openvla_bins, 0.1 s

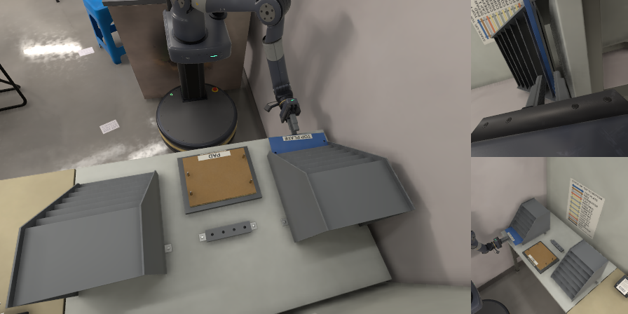R 242 -110 933, 15 89 -43, -9 44 89, 19. Base. Camera 798, 8 -45 -89

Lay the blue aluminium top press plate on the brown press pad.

128 128 128 128 129 128 44 128 128 128
